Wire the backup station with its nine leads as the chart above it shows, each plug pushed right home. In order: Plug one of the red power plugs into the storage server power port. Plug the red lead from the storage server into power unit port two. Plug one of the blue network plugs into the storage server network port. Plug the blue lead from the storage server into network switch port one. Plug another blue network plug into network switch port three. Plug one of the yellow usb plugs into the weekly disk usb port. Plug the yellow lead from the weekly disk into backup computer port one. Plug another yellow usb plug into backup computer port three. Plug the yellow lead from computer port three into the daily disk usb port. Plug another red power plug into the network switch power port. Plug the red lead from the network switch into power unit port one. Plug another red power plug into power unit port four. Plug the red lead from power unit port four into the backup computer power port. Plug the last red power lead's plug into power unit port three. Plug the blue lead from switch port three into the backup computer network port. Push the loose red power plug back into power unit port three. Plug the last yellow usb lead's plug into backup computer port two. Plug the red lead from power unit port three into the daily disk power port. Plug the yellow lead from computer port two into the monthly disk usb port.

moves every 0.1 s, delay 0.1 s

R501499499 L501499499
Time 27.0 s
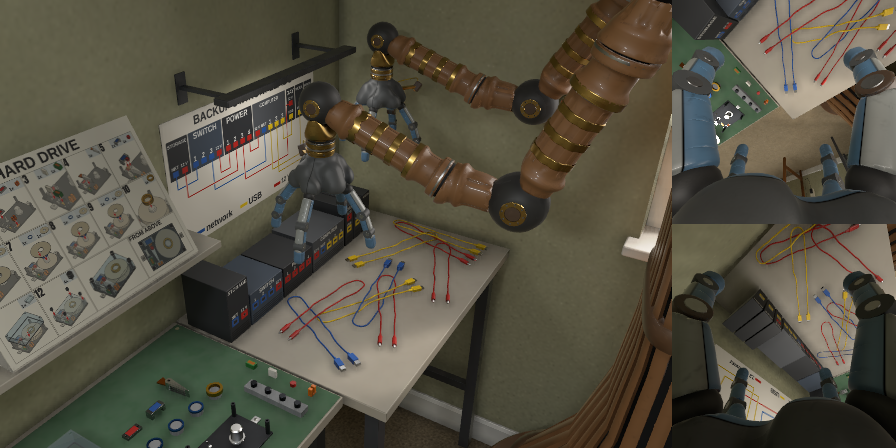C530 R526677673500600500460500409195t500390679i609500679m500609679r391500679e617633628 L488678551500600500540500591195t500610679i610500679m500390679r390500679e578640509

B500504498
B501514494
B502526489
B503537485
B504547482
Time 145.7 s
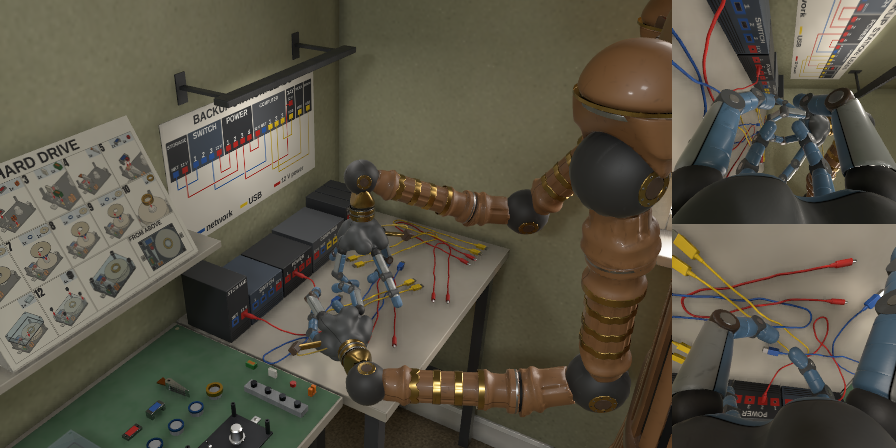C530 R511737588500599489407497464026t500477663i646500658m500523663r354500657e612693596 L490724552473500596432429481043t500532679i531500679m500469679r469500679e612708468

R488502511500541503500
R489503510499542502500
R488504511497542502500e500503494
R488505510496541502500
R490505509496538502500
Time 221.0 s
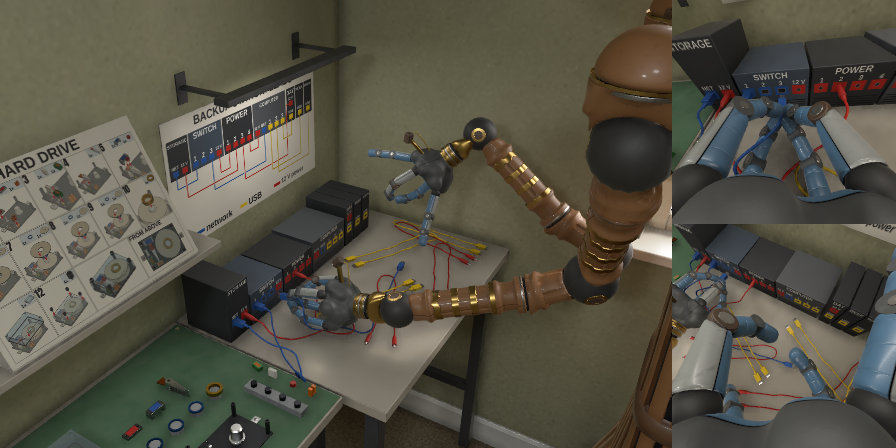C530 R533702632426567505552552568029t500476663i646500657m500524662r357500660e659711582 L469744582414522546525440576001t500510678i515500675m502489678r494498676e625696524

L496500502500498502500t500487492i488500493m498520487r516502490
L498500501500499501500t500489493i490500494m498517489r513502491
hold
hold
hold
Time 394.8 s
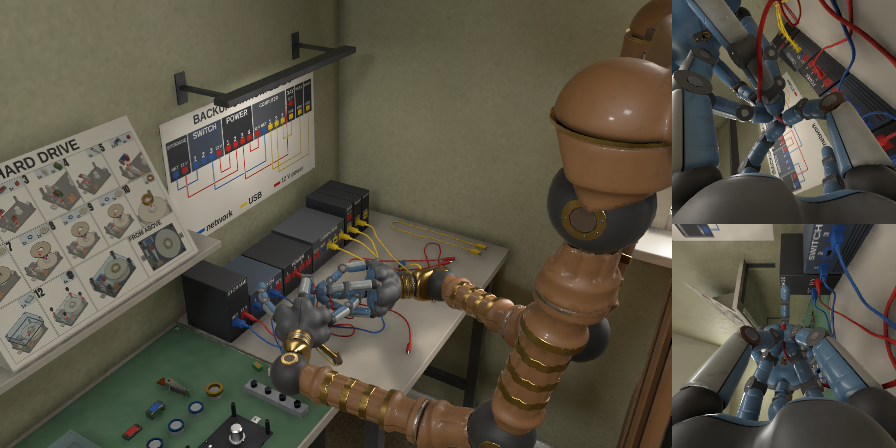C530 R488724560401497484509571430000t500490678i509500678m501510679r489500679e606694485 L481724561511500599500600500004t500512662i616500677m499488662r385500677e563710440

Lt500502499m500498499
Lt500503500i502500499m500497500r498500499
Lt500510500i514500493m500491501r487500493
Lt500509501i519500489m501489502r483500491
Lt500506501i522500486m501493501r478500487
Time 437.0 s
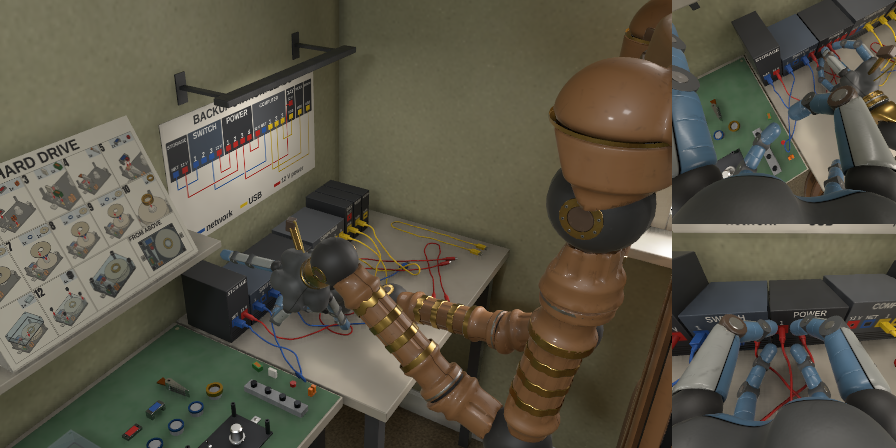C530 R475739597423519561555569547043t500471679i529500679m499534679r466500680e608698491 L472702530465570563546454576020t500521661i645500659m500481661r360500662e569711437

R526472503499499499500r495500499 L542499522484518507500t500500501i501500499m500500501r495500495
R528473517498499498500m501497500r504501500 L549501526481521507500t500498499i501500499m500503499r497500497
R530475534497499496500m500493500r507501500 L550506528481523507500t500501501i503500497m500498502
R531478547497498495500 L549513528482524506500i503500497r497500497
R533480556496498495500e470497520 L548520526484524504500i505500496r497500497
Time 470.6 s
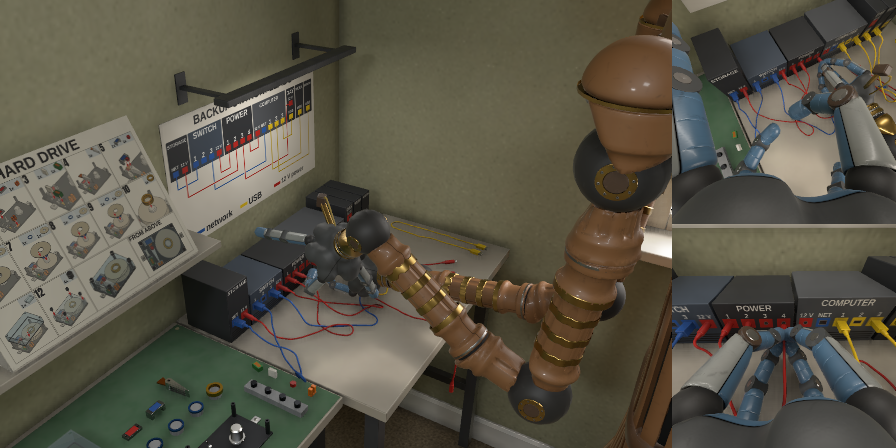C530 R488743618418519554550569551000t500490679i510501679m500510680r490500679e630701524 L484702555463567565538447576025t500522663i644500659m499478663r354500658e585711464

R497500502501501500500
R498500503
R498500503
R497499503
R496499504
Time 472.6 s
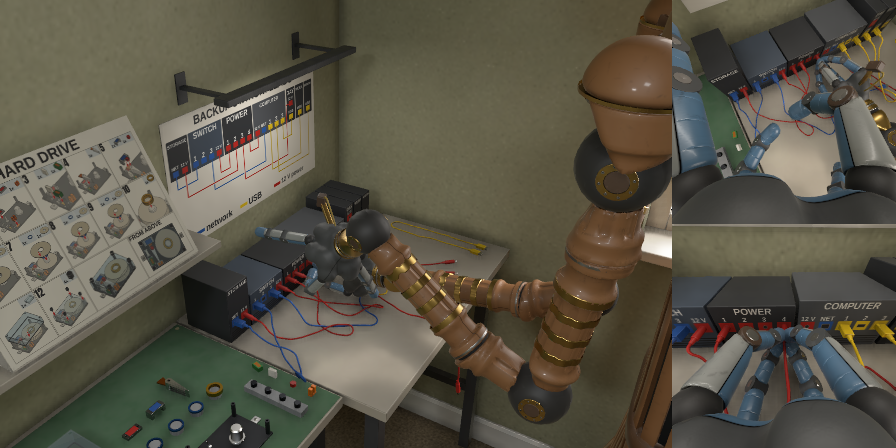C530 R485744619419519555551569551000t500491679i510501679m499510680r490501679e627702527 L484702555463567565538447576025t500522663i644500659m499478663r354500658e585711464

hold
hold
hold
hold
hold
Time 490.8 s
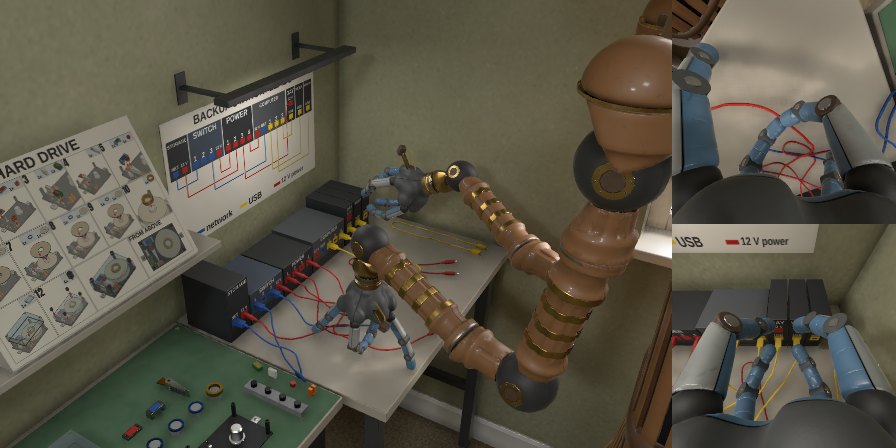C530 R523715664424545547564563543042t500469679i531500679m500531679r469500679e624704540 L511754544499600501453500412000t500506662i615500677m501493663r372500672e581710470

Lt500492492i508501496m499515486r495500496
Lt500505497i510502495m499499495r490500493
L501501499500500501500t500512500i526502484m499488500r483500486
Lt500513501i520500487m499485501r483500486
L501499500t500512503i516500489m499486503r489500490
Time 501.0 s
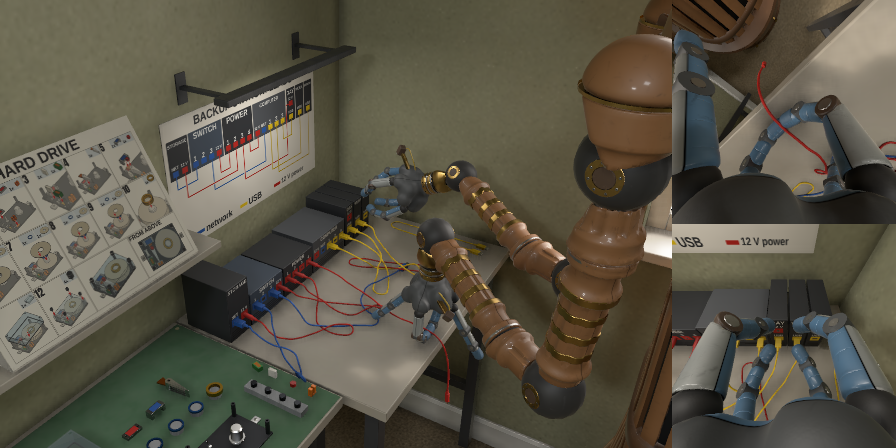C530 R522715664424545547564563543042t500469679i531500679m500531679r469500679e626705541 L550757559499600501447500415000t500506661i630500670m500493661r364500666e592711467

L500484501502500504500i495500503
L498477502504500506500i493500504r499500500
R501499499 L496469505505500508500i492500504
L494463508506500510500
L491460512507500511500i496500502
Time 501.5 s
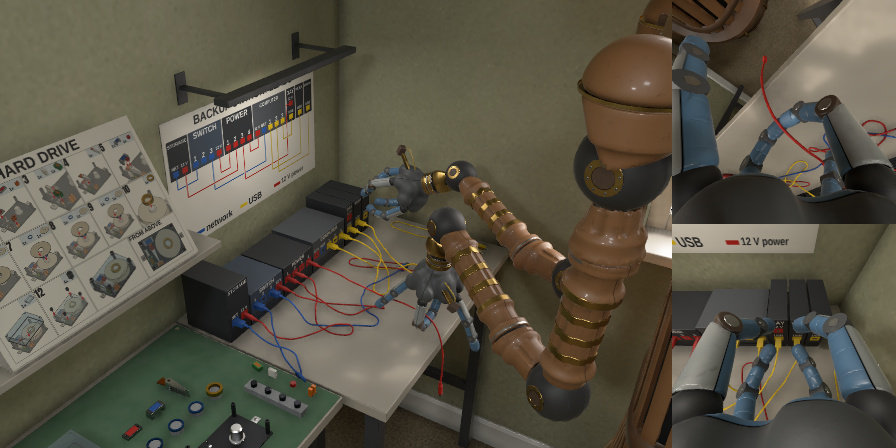C530 R522715664424545547564563543042t500469679i531500679m500531679r469500679e626705541 L548744562488599508447500415000t500506661i622500674m500493662r372500672e594711466

L490459515507500511500i495500502r501500501
L489458517506500511500i495500502r502500501
L487458518506500511500
L487458519507500511500
L489461520506500510500r502500501
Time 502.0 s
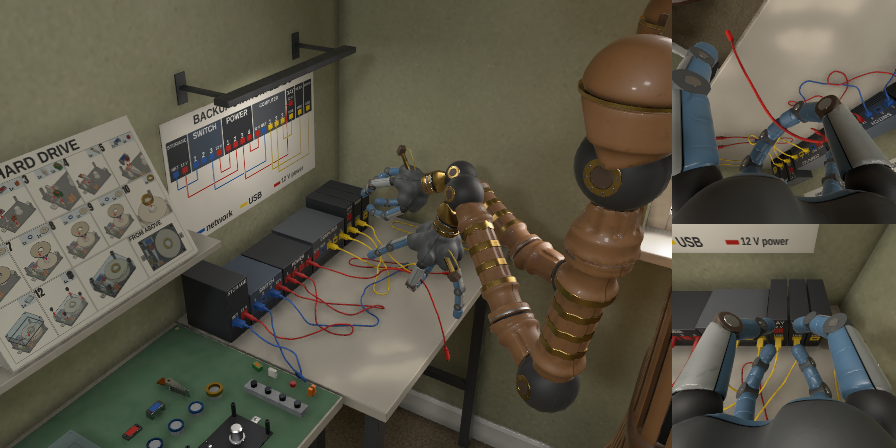C530 R522715664424545547564563543042t500469679i531500679m500531679r469500679e626705541 L541721571468592520447500415000t500506661i616500677m500493662r374500672e588710473

L489464521505500508500r503500502
L489467522505500507500r503500502
L490469523504500506500
L491471524503500505500r501500500
L491472523503500505500r499500499
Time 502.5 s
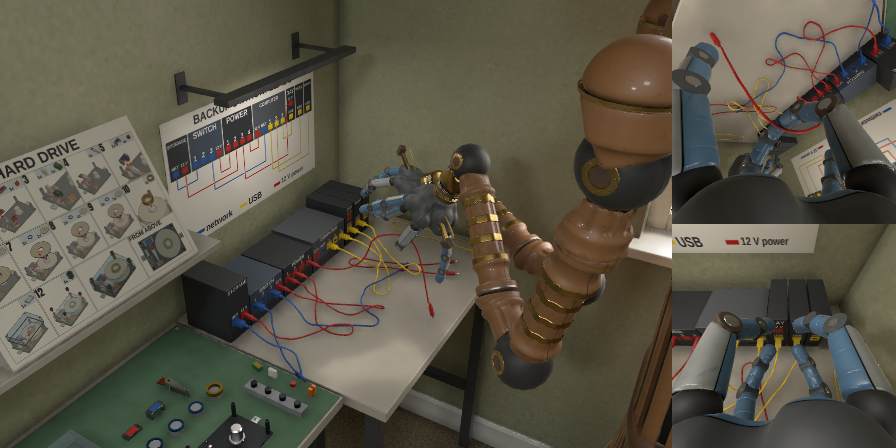C530 R522715664424545547564563543042t500469679i531500679m500531679r469500679e626705541 L534702585455585528447500415000t500506661i616500677m500493662r376500674e578706486

L491473522503500505500r500500499
L493476522503500504500r502500501
L494479521503501503500r504500502
L496483518502501502500r505500502
L497487514501500502500
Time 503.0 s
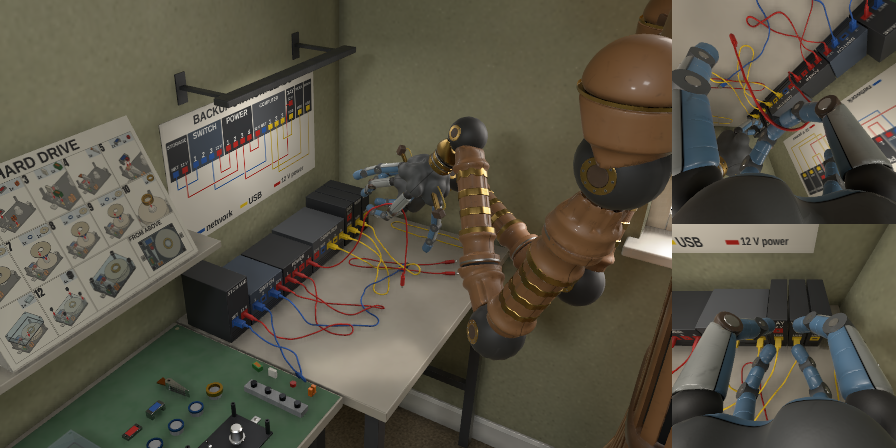C530 R522715664424545547564563543042t500469679i531500679m500531679r469500679e626705541 L529689598449580532447500415000t500506661i616500677m500493662r379500675e570700498

L498491509r503500501
L499494505501500501500r503500501
L500497502
hold
hold
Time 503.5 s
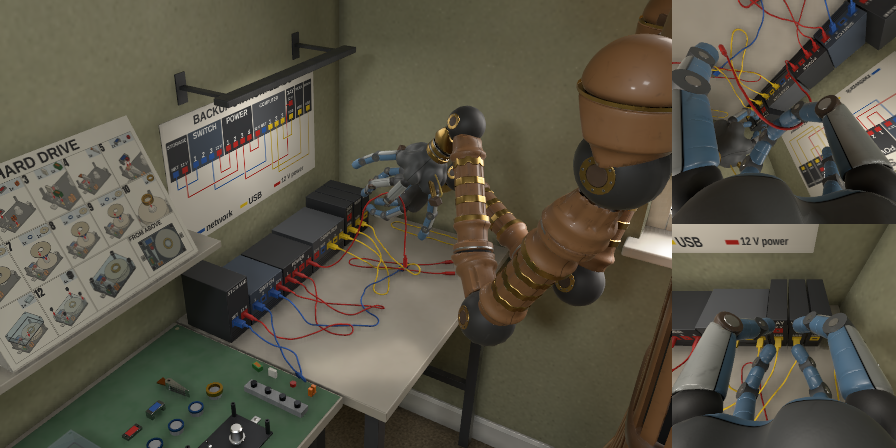C530 R523715664424545547564563543042t500469679i531500679m500531679r469500679e626705541 L528685602448579532447499415000t500506661i616500677m500493662r384500677e568699502

hold
hold
hold
hold
hold
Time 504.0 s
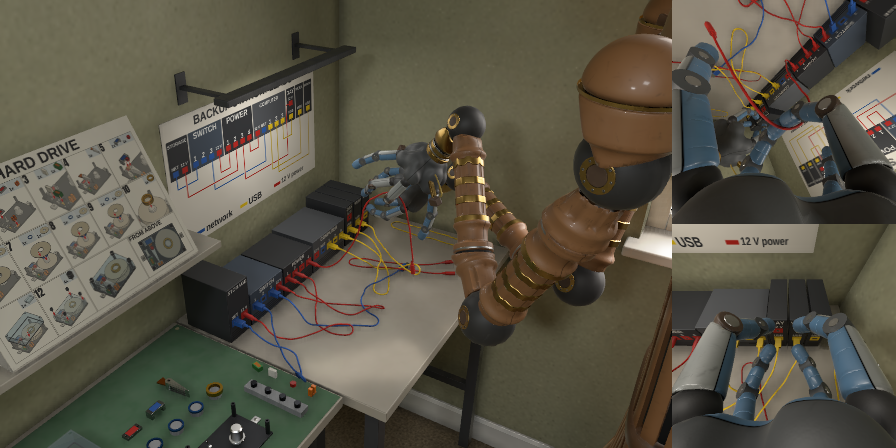C530 R523715664424545547564563543042t500469679i531500679m500531679r469500679e626705541 L528685602448579532447499415000t500506661i616500677m500493662r384500677e569699501

hold
hold
hold
hold
hold
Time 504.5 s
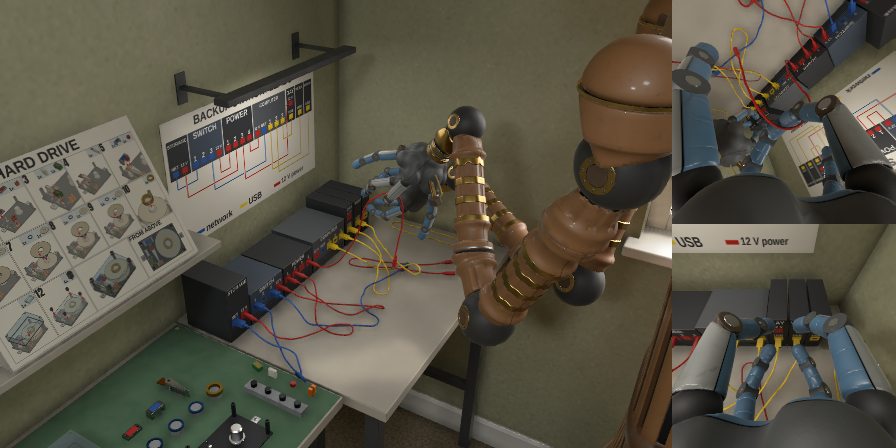C530 R523715664424545547564563543042t500469679i531500679m500531679r469500679e626705541 L528685602448579532447499415000t500506661i616500677m500493662r384500677e569699501

hold
hold
hold
hold
hold
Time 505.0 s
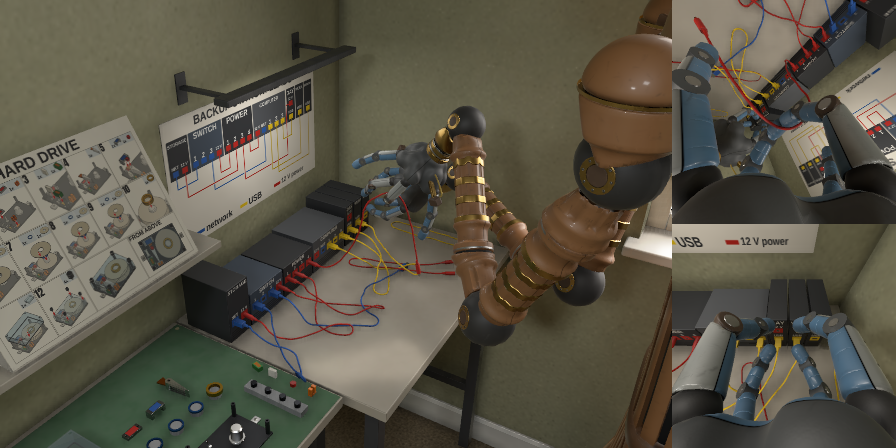C530 R523715664424545547564563543042t500469679i531500679m500531679r469500679e626705541 L528685602448579532447499415000t500506661i616500677m500493662r384500677e569699501

hold
hold
hold
hold
hold
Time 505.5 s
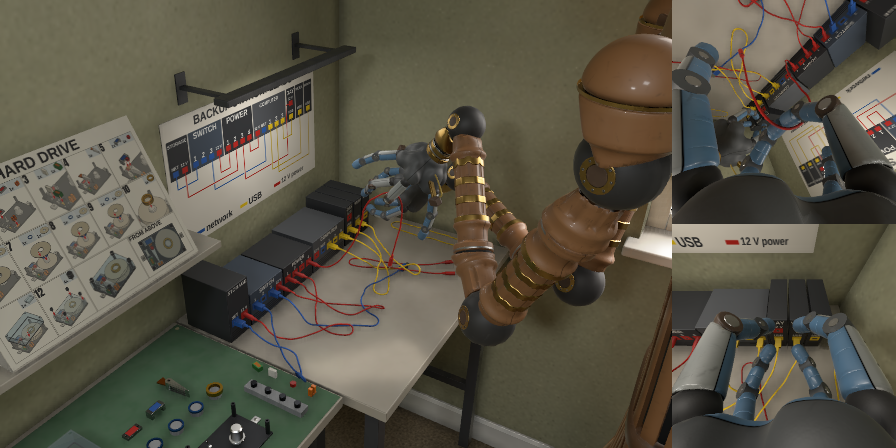C530 R523715664424545547564563543042t500469679i531500679m500531679r469500679e626705541 L528685602448579532447499415000t500506661i616500677m500493662r384500677e569699501

hold
hold
hold
Re504502504 L501502498500500499500
Re508504507 L502506497
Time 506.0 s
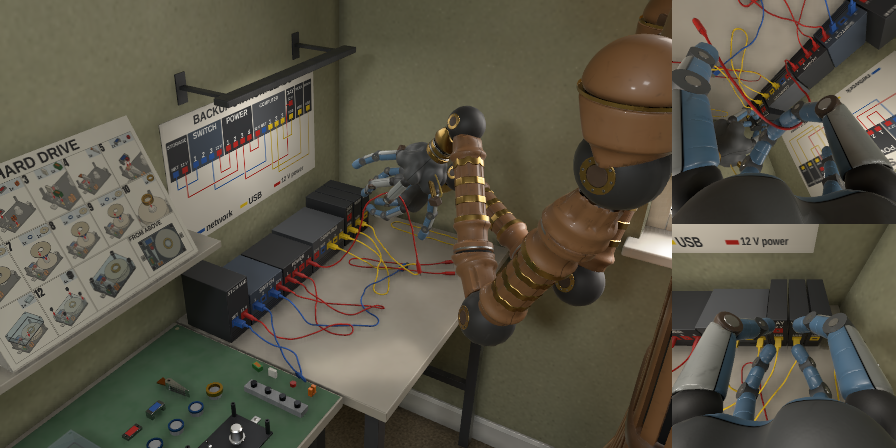C530 R522715664424545547564563543042t500469679i531500679m500531679r469500679e627705542 L528686602448579532447500415000t500506661i616500677m500493662r384500677e569699501

R500499499500501501500e509504508 L504512497499500498500
Re508504508 L506518496499500497500
L507522495498500496500
R501499499 L507525494498500496500
L505526491498500495500
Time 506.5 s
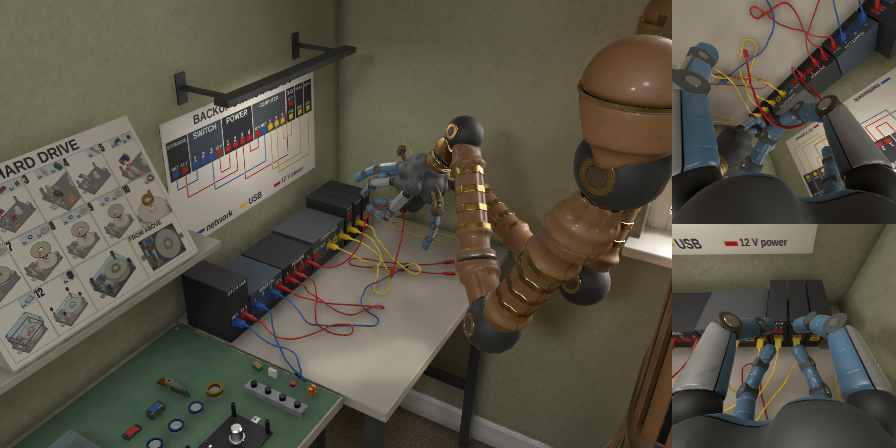C530 R522715664424544548564564543042t500469679i531500679m500531679r469500679e631707544 L531695600452583530447500415000t500506661i616500677m500493662r384500677e572702497

L503526488497500495500
L501525484496501494500
L498525481496500494500
L496525479496500494500
L495524477496500493500
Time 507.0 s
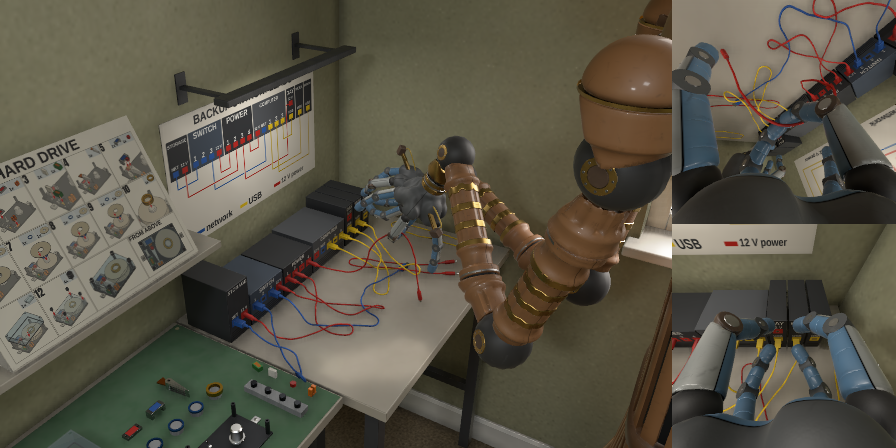C530 R522715664424544548564564543042t500469679i531500679m500531679r469500679e631707544 L532711593461589524447500415000t500506661i616500677m500493662r384500677e576705489

L493524474496500493500
L490523472496500494500
L490523471496500494500
L489523470496500494500
L489524470496500493500
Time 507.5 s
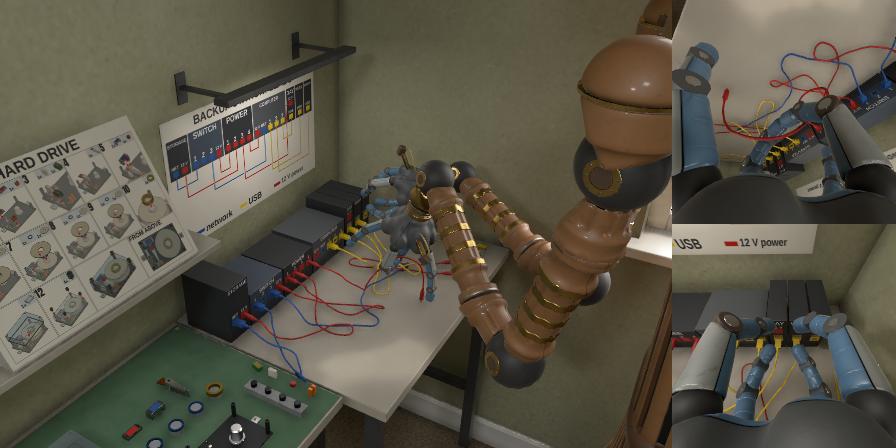C530 R522715664424544548564564543042t500469679i531500679m500531679r469500679e631707544 L527725578473595518446501416000t500506661i616500677m500493662r384500677e580708479

L489524471496500493500
L488523472495500494500
L489524473495500493500
L489524474496500493500
L489524475496500493500
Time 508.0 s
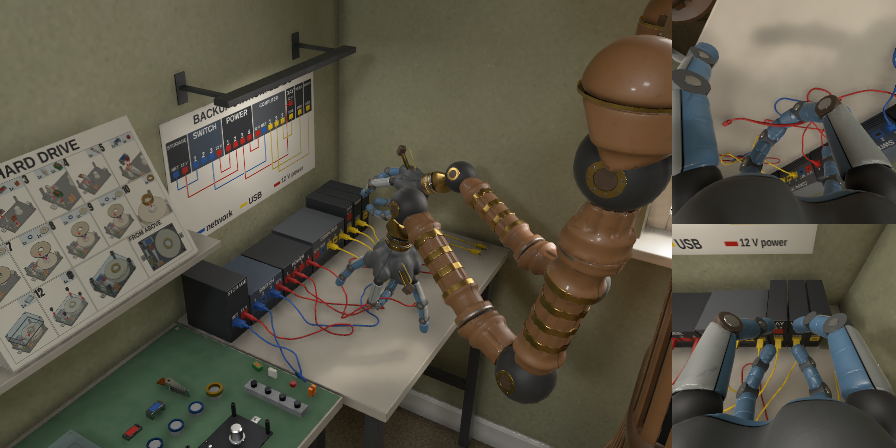C530 R522715664424544548564564543042t500469679i531500679m500531679r469500679e631707544 L521739562486599510446501416000t500506661i616500677m500493662r384500677e582710473

L490525478495499494500
L491524481495500494500
L493521485497500495500
L495518488498500496500
L498513492498500497500
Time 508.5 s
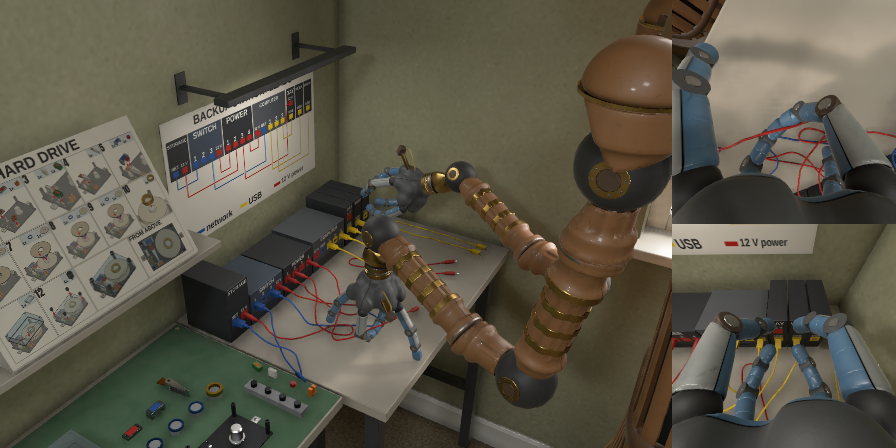C530 R522715664424544548564564543042t500469679i531500679m500531679r469500679e631707544 L516752551498600503447501415000t500506661i616500677m500493662r384500677e581710472

L499507496m500520482
L500505497t500494493i506501497m500513487r493501497
Lt500506498i519501490m500498496r483501491
Lt500512501i521502488m500488501r475501485
L500503499t500513503i515501491m500486503r479501485
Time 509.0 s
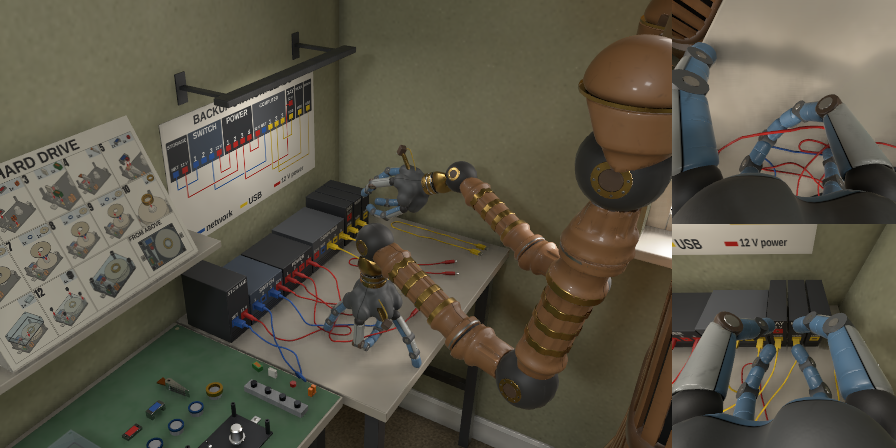C530 R522715664424544548564564543042t500469679i531500679m500531679r469500679e631707544 L516755550500600501446501416000t500509659i627499672m500492659r373499672e581710471

Lt500510503i515500488r484501487
Lr494500494
hold
hold
hold
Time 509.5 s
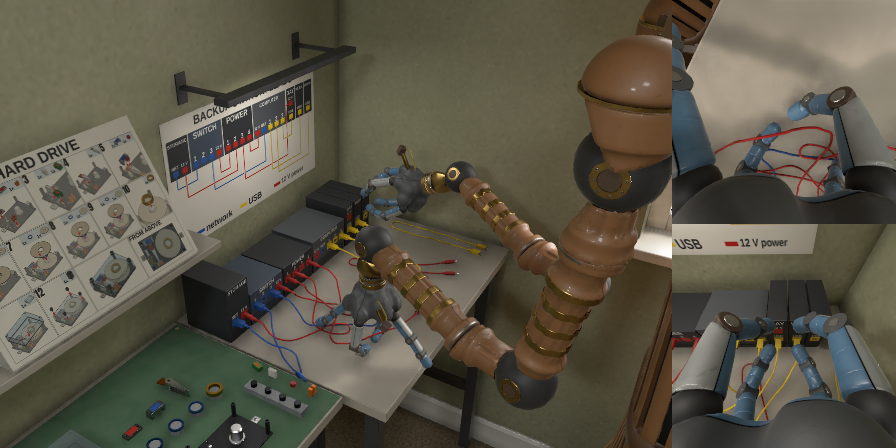C530 R522715664424544548564564543042t500469679i531500679m500531679r469500679e631707544 L515755550500600501447501415022t500521663i645500658m500479663r359500662e581710471

Lr495500496
hold
L501498500
L504494504500499500500r496500496
L507489510501497500500
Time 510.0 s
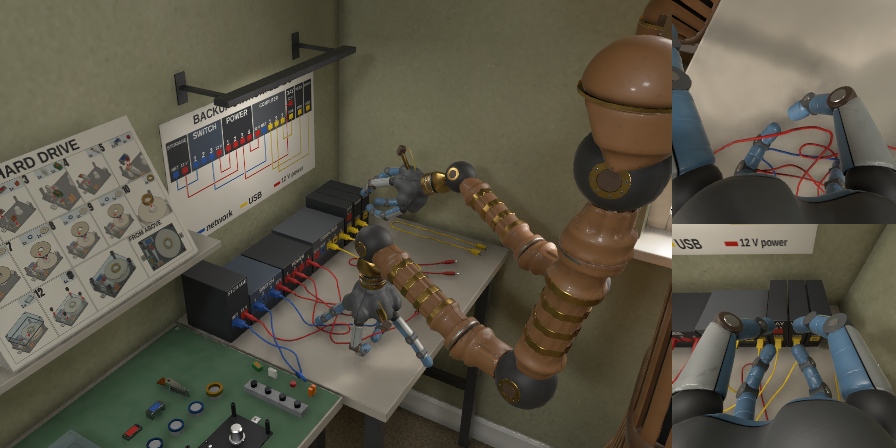C530 R522715664424544548564564543042t500469679i531500679m500531679r469500679e631707544 L516754550500600501447501415022t500521663i646500658m500479663r356500659e581710472

L511482518503490499500
L516476524504483498500r496500496
L518474528505474498500r497500497
L519475531505466497500
L518482529505463496500
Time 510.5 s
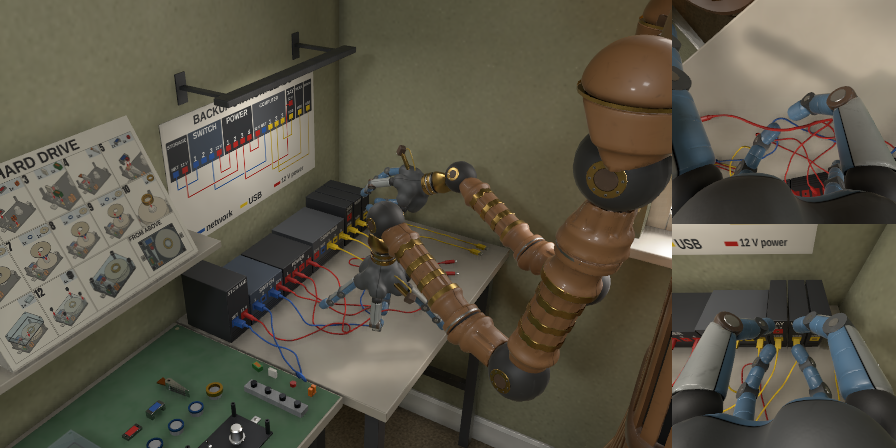C530 R522715664424544548564564543042t500469679i531500679m500531679r469500679e631707544 L524742565501600509486509401022t500521663i646500658m500479663r358500661e578708477

L517488527505462495500
L516494526504461494500r497500497
L516499525504461494500
L515503524505463494500
L514504522505467494500r497500497
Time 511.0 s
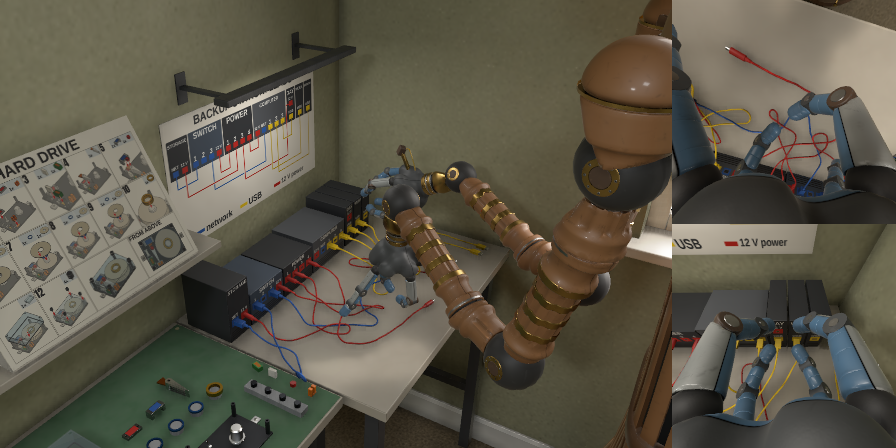C530 R522715664424544548564564543042t500469679i531500679m500531679r469500679e631707544 L533740580501599517558513420022t500521663i646500657m500479663r359500662e578707482

L511504517504474495500
L508503510502482497500r497500497
L504502505502491498500r497500497
L502500501r497500497
Lr497500497
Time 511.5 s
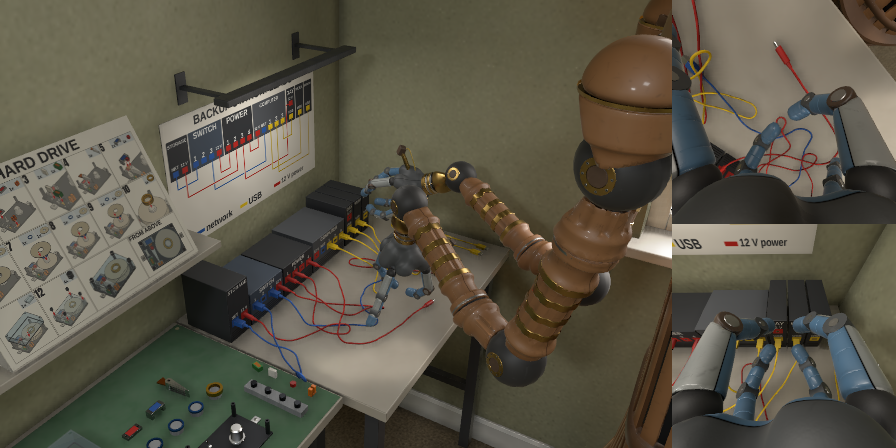C530 R522715664424544548564564543042t500469679i531500679m500531679r469500679e631707544 L537741586501598521580512441022t500521663i646500657m500479663r362500664e579707483

L500499499500500500500
Lr495500496
Lr494500495
L503501500499501500500
L507503502498501501500r495500496
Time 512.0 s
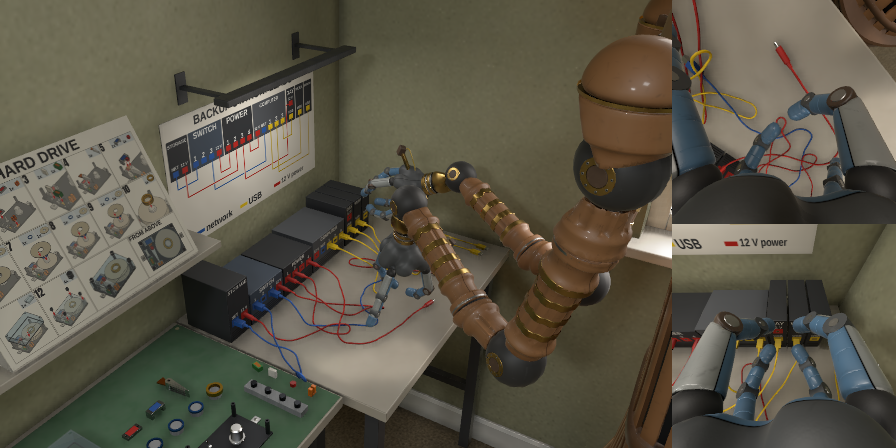C530 R522715664424544548564564543042t500469679i531500679m500531679r469500679e631707544 L537742586501598520579511440022t500521663i646500657m500479663r360500663e579707483

L513506504495503502500r495500496
L520510507493504502500
L525514510491505503500r496500496
L529516512489506503500r497500497
L527517510489506503500
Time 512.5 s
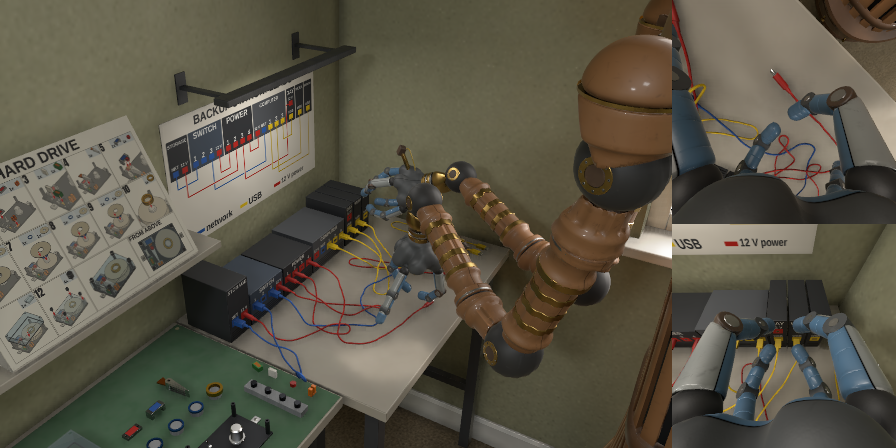C530 R522715664424544548564564543042t500469679i531500679m500531679r469500679e631707544 L548749590498600505574505433022t500521663i646500657m500479663r355500659e578705490

L522518508491505502500
L515517505494503501500
L508514502
L505511500500501500500
L502508499m500501499
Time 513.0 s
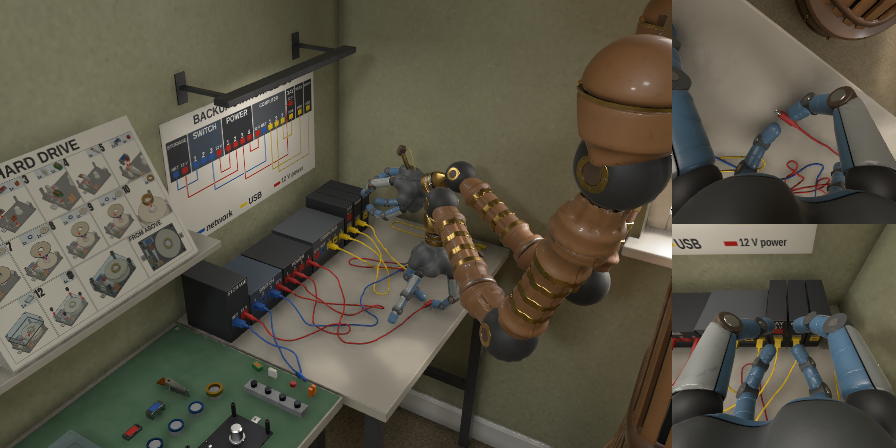C530 R522715664424544548564564543042t500469679i531500679m500531679r469500679e631707544 L555757593495600496570500429022t500521663i646499657m500479663r354500657e578704495

L501506498t500495500m500505499
Lm500504501
Lm500504501
Lt500497501m500504501
Lt500497501m501504501
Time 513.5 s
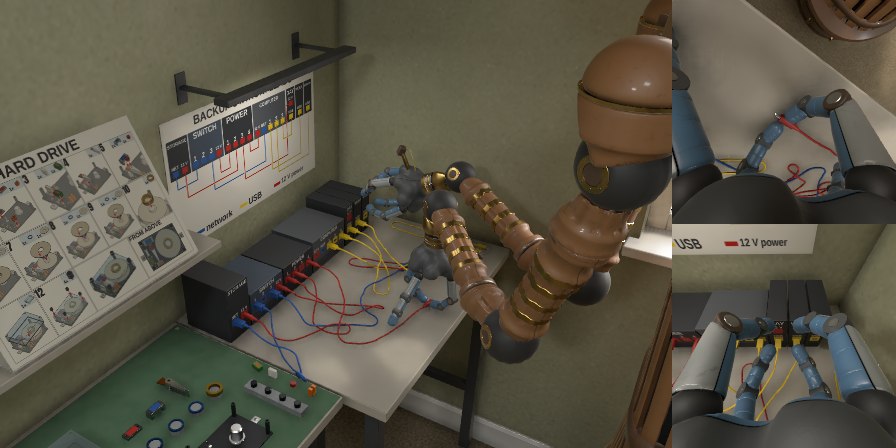C530 R522715664424544548564564543042t500469679i531500679m500531679r469500679e631707544 L555758593497600497570500429010t500515662i647499656m499485662r354500657e578704495

Lt500498499i498501502m501504498r501500501
Lt500494496i494501505m500510493r507500506
Lt500493494i493501506m500512490
Lm500510492r508500506
Lt500493496i492500506m500510493r508500506
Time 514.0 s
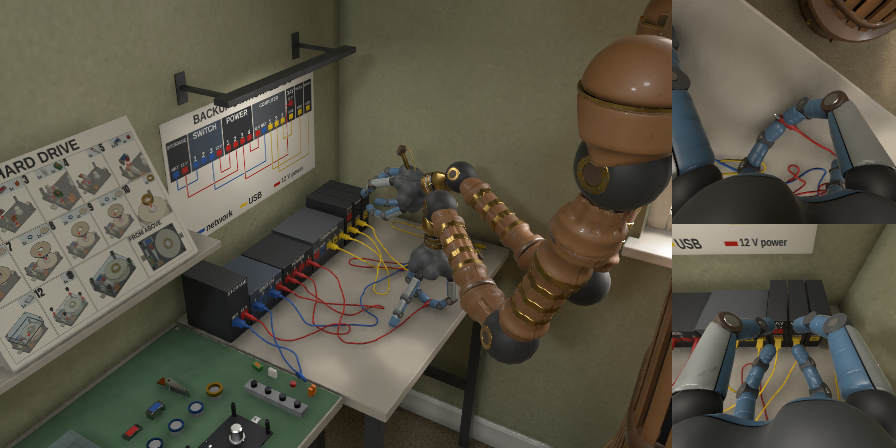C530 R522715664424544548564564543042t500469679i531500679m500531679r469500679e631707544 L555758593497600497570500429004t500512660i646500657m500489660r361500663e579704495

Lt500494496m500509494r508500506
Lr508500505
Lt500494496r508500505
Li491501507r508500505
Lt500495497m500509494r508500505
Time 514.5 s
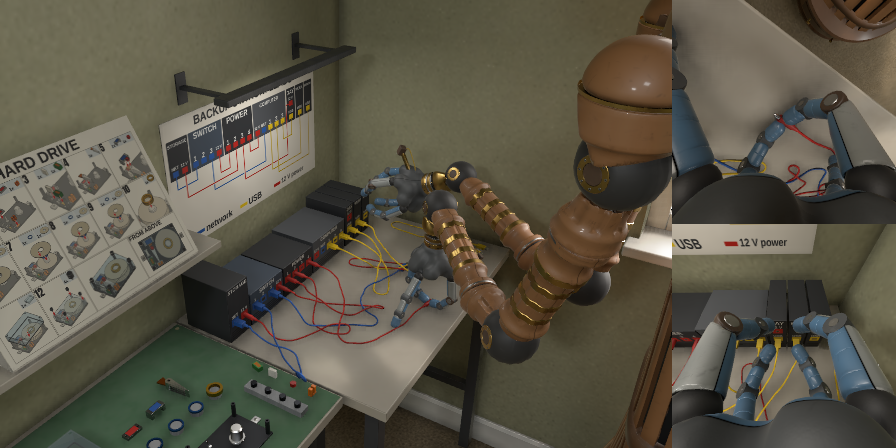C530 R522715664424544548564564543042t500469679i531500679m500531679r469500679e631707544 L556758593497600497570500429004t500512661i646499657m500488661r367500667e579704495

Lr508500505
L500501498r508500505
L500498497m500508495r508500505
L499492496498500502500r508500505
L498485496t500495497i492500507m500507495r509500505
L496478496497498499500t500491494i493500505m500514490r507500504
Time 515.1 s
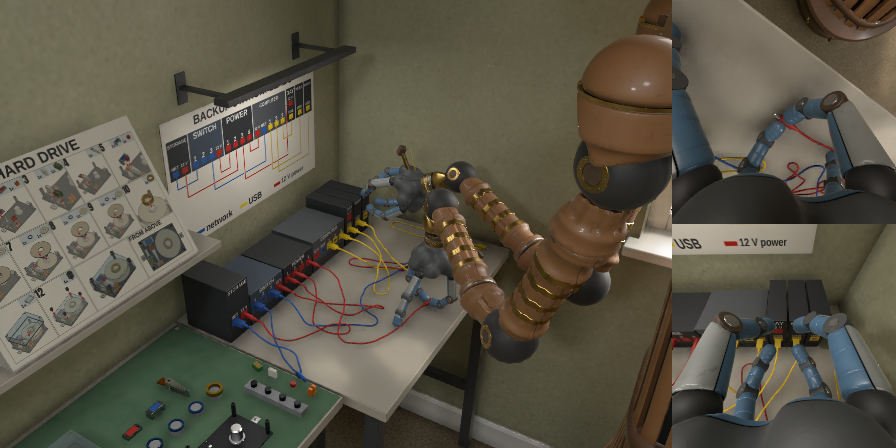C530 R522715664424544548564564543042t500469679i531500679m500531679r469500679e631707544 L555755593496600496570500429004t500512661i639500662m500488661r376500673e578704495

L493475497495494495500t500487490i493500505m500519484
L493478502496493495500i492500505m500520483r504500502e480489516
L497486506498495496500t500487490i493500505e470489509
L497494502499496497500i493500504r503500501e464490502
L495500494498496497500i494500504e463490496
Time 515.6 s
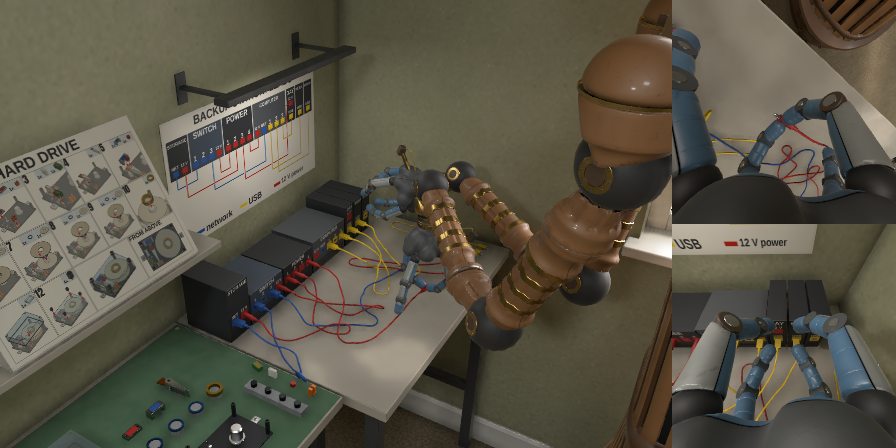C530 R522715664424544548564564543042t500469679i531500679m500531679r469500679e631707544 L553745594503600491576492435002t500511661i629500669m500489661r383500676e566699500

L495501492497497497500i493500504m500520483e472492497
L497500495497497496500e484494501
L498498498498497496500i494500503e491495504
L498497499499497497500i494500503
L498497499499497497500e492495503
